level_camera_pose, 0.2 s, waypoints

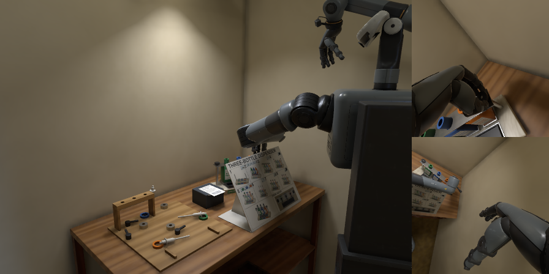R 540 -39 1249, 36 92 -18, -11 23 97, 96, tips 17 -13 122, 29 106 123, 6 107 125, -18 107 121. L 311 485 1600, -2 100 0, 38 1 -92, 21, tips 17 -27 123, 25 -64 124, 6 -65 124, -13 -40 60. Base. Camera 653, 0 23 97, 100 1 0
R635490562536592482489523597096t500500500i500500500m500500500r500500500 L578621650498600500538501408021t500500500i500500500m500500500r500500500 B500500500

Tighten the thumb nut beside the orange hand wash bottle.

R635491563 L578622650498600500496500400006t502483495i499508497m500507497r500499498
